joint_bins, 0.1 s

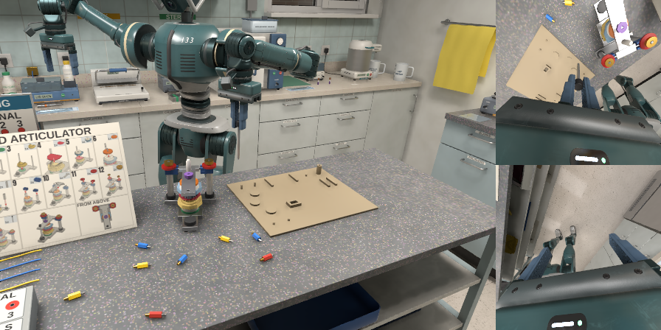R joints -23 123 37 114 -58 86 -140, 375 -300 341, 0 0 -100, 0 -100 0, 110. L joints 94 72 -79 95 -87 105 13, 436 419 277, -2 0 -100, -18 -98 0, 14. Torso joints 503. Base. Camera 1299 813 600, -83 -35 -43, -40 92 3

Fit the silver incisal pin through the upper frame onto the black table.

128 128 128 128 128 128 128 255 129 109 128 108 125 130 124 0 128 128 128 128
